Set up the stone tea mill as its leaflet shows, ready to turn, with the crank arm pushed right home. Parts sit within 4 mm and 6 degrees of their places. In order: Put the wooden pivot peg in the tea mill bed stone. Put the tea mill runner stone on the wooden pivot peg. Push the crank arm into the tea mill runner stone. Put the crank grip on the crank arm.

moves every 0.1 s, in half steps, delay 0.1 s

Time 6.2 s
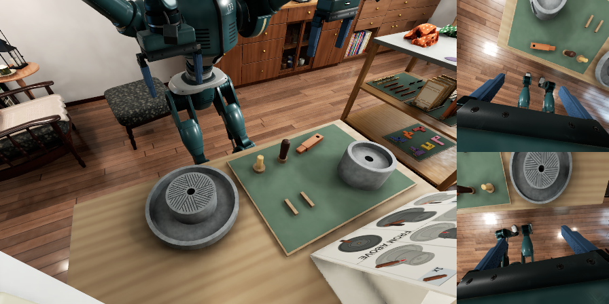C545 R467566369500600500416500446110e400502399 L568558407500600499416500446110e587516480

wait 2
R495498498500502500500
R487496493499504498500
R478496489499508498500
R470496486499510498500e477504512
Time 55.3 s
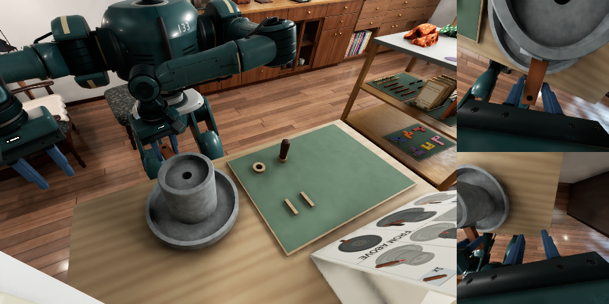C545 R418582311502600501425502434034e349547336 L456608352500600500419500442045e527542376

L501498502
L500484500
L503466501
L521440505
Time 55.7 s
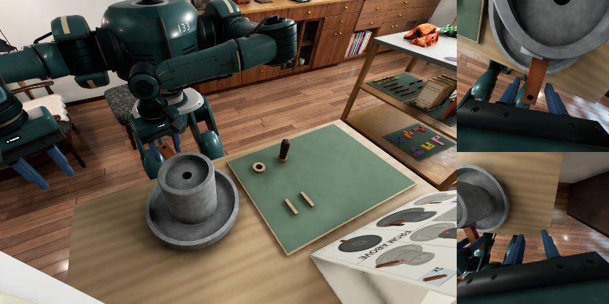C545 R418582311502600501425502434034e349547336 L456606352500600499419500442050e527540376

L541426510502500499503
L561436513
L576460517
L592482520500500500500
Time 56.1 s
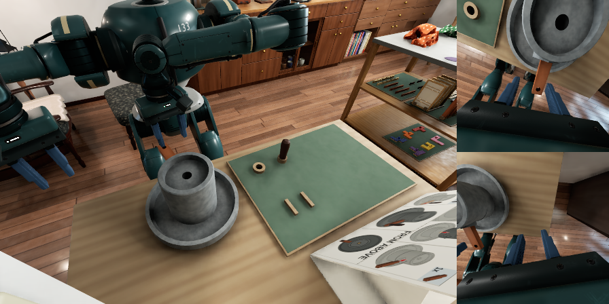C545 R418582311502600501425502434034e349547336 L466592355500600499419500442053e538535383

L601496521
L606506521
L607514523e577512575
L604520522
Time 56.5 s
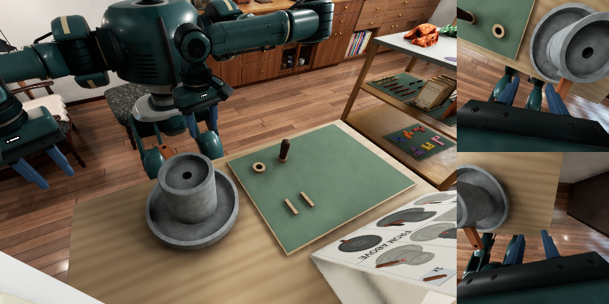C545 R418582311502600501425502434034e349547336 L488592359500600499419500442053e556537398

L601524521
L604528522
L604526522
L603526521
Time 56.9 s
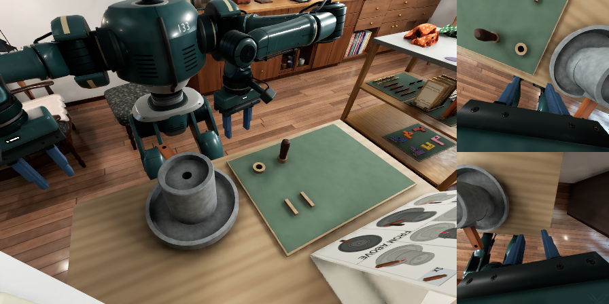C545 R418582311502600501425502434034e349547336 L511597363500600499419500442053e569543416

L603528521
L601528521500500500500e525514582
L594524521e518512574
L571516515
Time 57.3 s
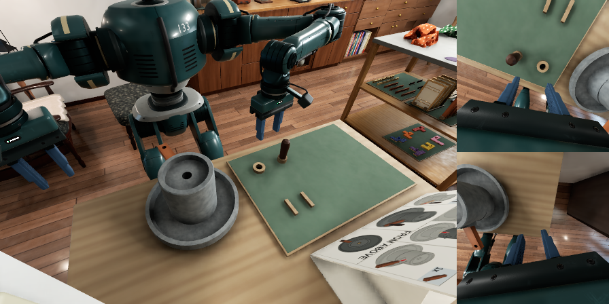C545 R418582311502600501425502434034e349547336 L533603368500600499419499442053e575547433

L546512510
L522508504
L507502501
hold
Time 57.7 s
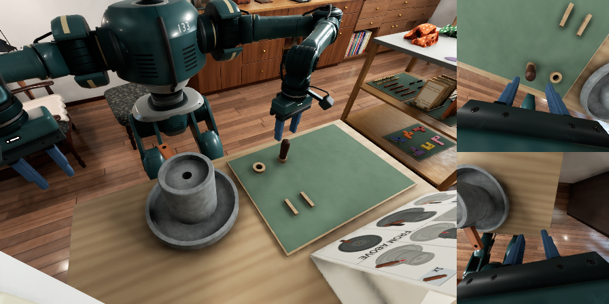C545 R418582311502600501425502434034e349547336 L542605369500600499418500442053e576549438

hold
L502514499
L504532500
L508552498503500501500
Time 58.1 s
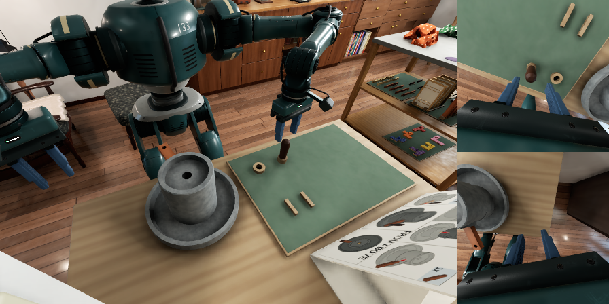C545 R418582311502600501425502434034e349547336 L542608369501600499419500442053e576550438

L508560498
L504550500
L501532502
L500514500
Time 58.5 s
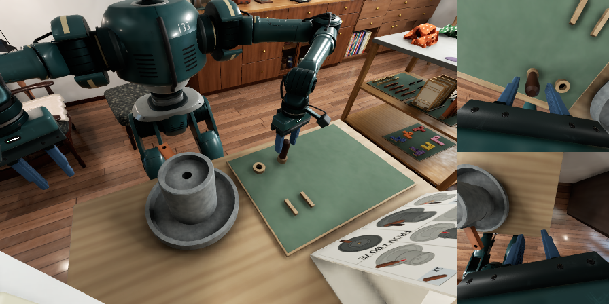C545 R418582311502600501425502434034e349547336 L543619369500600500419500442053e576554437

L500504500
hold
L500500500500502500460
L500500500500502500460
L500500500500500500460
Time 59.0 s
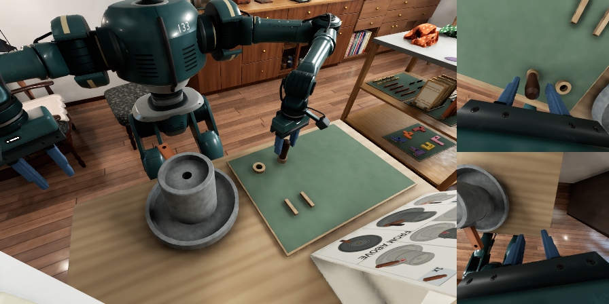C545 R418582311502600501425502434034e349547336 L544619369500600500418500443046e576554437

L500500500500500500460
L500500500500500500467
hold
hold
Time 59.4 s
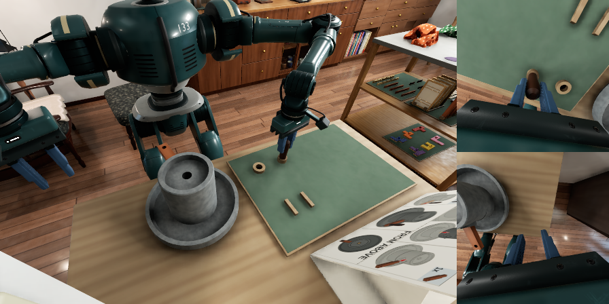C545 R418582311502600501425502434034e349547336 L543619369500600500418500443025e576554437

hold
L500482500
L496464500
L477444494
L452434491e493468470
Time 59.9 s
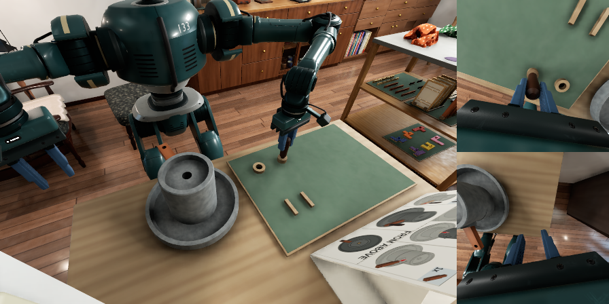C545 R418582311502600501425502434034e349547336 L543614369500600500418500442025e576552436

L426440487
L408450485
L400458482
L398462481
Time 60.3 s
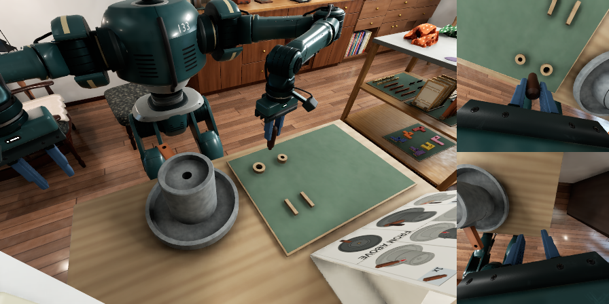C545 R418582311502600501425502434034e349547336 L526602366501600500418500443025e572545423

L398464481e463468420
L398464481e453464419
L398466481
L396466482
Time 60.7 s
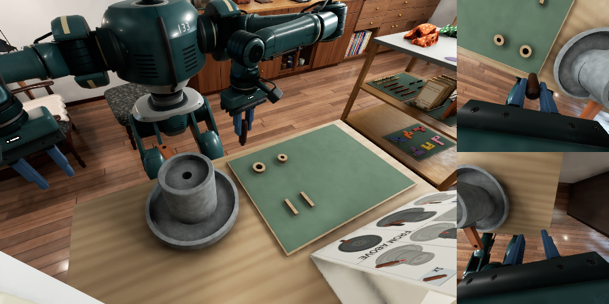C545 R418582311502600501425502434034e349547336 L503594363500600500418500443025e562538405

L396468482
L396472482
L395478480498500501500
L392484480e415474441
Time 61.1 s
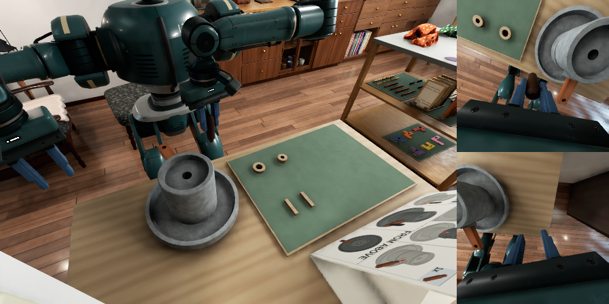C545 R418582311502600501425502434034e349547336 L481587359500600500418500443025e546533390

L393490481
L401494484
L423496486
L450498490
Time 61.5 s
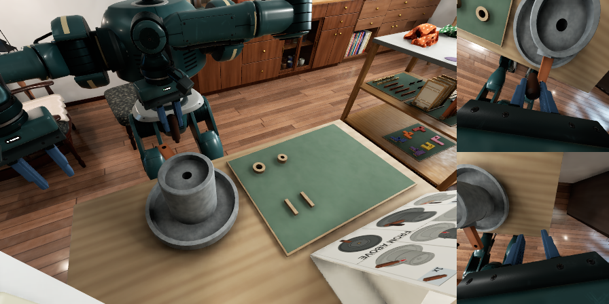C545 R418582311502600501425502434034e349547336 L458585356500600500418500443025e528530380

L478498496
L495500498
hold
hold
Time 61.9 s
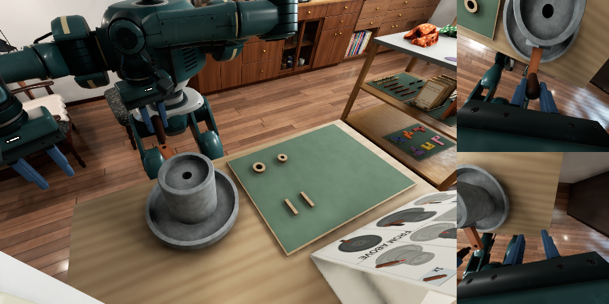C545 R418582311502600501425502434034e349547336 L454585355500600500418500443025e526530379

hold
L499504503
L497508504
L497510504
L498508505
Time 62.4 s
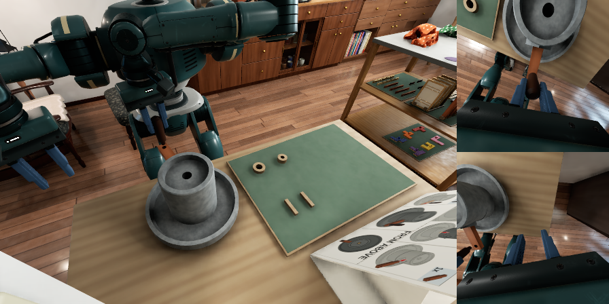C545 R418582311502600501425502434034e349547336 L453586355500600500418500443025e526531378

L498508505
L497510504
L497510504
L497508504
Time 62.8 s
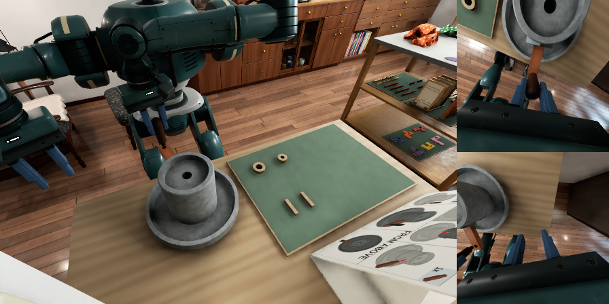C545 R418582311502600501425502434034e349547336 L453588356500600500418500443025e526531378

L497508504
L497510504
L499508503
L499506503
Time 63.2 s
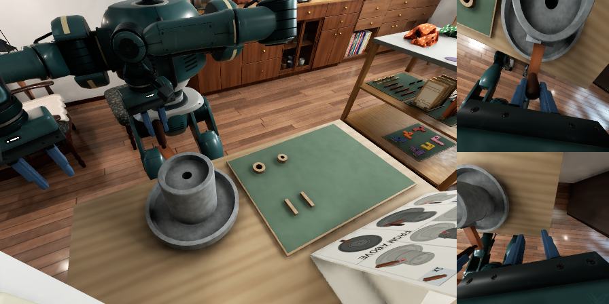C545 R418582311502600501425502434034e349547336 L452590357500600500418500443025e525532378

L500506500
L500506500
L500506500
L500508500499500498500
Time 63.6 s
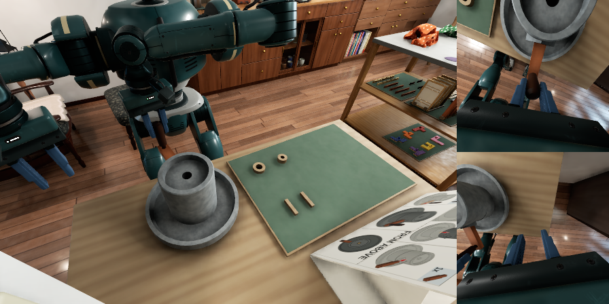C545 R418582311502600501425502434034e349547336 L452591357499600500418500443025e526533378

L500510500
L500510500
L502510499
L502508499
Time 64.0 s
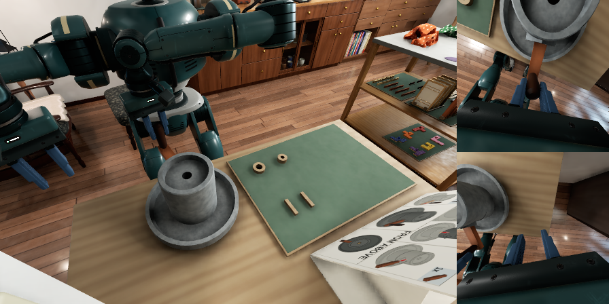C545 R418582311502600501425502434034e349547336 L452593357500600500418500443025e525534377

L499506498
L499506498
hold
L502504499
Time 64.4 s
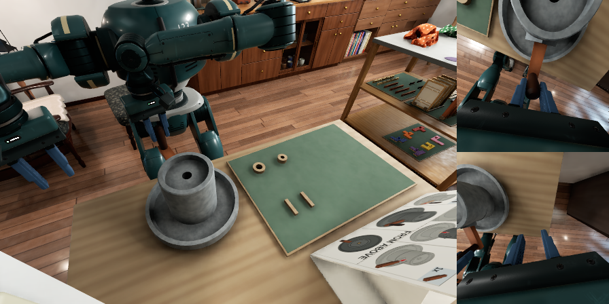C545 R418582311502600501425502434034e349547336 L452595357500600500418500443025e525534377

hold
hold
L500500500
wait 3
L500500500500500500527
hold
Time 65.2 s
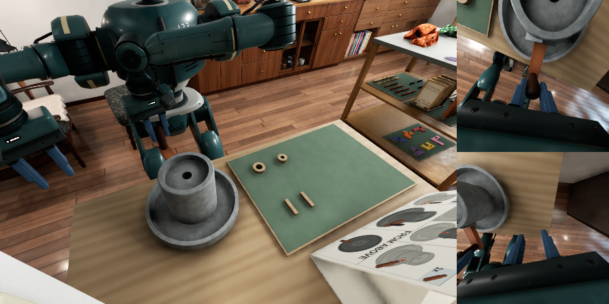C545 R418582311502600501425502434034e349547336 L452595357500600500418500443025e525534377

hold
hold
hold
hold
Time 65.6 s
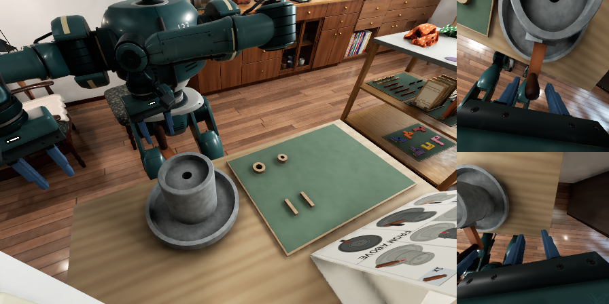C545 R418582311502600501425502434034e349547336 L452595357500600500418500443052e525534377

hold
L500490500
L502474499
L511450503
L524432508
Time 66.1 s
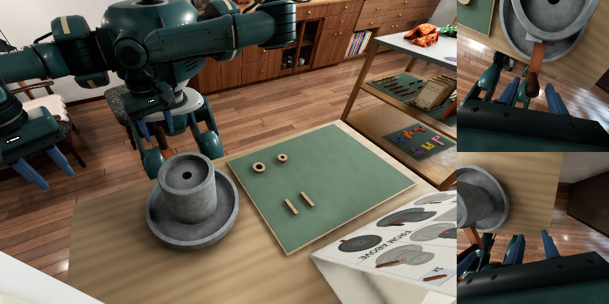C545 R418582311502600501425502434034e349547336 L453591357500600500418500443052e526532378

L550432519
L577444527
L594456532502500499500
L596462533
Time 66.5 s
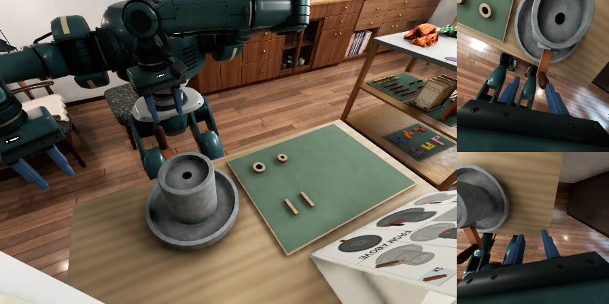C545 R418582311502600501425502434034e349547336 L465577361500600499418500443052e539527387

L595466534
L592470533e572498569
L574476525
L550484517
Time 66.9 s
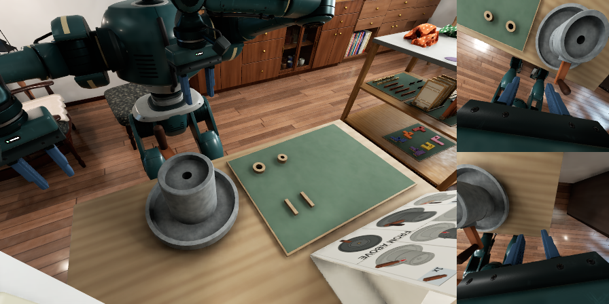C545 R418582311502600501425502434034e349547336 L483571367500600499418500443052e552527398

L524492508
L508498503502500499500
hold
hold
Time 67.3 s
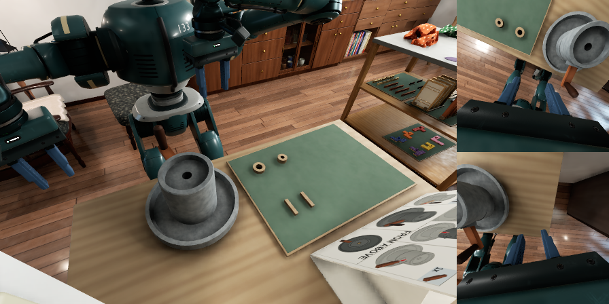C545 R418582311502600501425502434034e349547336 L490568370500600500418500443052e557527403

hold
hold
hold
hold
